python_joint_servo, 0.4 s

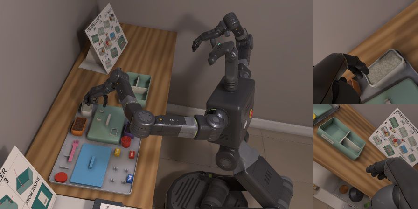R joints 140 76 -62 127 -64 104 -139, 311 -274 282, 0 0 -100, 94 34 0, 96, tips 15 -12 123, 21 106 124, 4 106 125, -13 107 122, -28 104 102. L joints 112 41 -91 85 62 -80 67, 668 253 91, 2 0 -100, -93 -36 -2, 64, tips 15 -7 124, 24 -87 125, 6 -86 125, -10 -41 66, -22 -39 60. Torso joints 144. Base. Camera -129 1528 1321, 27 -73 -62, -89 -44 12
right.servo_j([2.447, 1.322, -1.084, 2.210, -1.118, 1.808, -2.429])
right.gripper.move(0.096)
right.move_thumb(0.015, -0.012, 0.123)
right.move_index(0.021, 0.106, 0.124)
right.move_middle(0.004, 0.106, 0.125)
right.move_ring(-0.013, 0.107, 0.122)
right.move_little(-0.028, 0.104, 0.102)
left.servo_j([1.963, 0.717, -1.588, 1.480, 1.084, -1.391, 1.163])
left.gripper.move(0.064)
left.move_thumb(0.015, -0.007, 0.124)
left.move_index(0.024, -0.087, 0.125)
left.move_middle(0.006, -0.086, 0.125)
left.move_ring(-0.010, -0.041, 0.066)
left.move_little(-0.022, -0.039, 0.060)
torso.move(0.144)
base.move(0.000, 0.000, 0.000)

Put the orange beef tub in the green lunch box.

right.servo_j([2.448, 1.321, -1.083, 2.209, -1.118, 1.810, -2.429])
left.servo_j([1.934, 0.843, -1.550, 1.324, 1.139, -1.279, 0.880])
left.move_thumb(0.015, -0.008, 0.124)
left.move_middle(0.006, -0.087, 0.125)
left.move_little(-0.021, -0.039, 0.059)
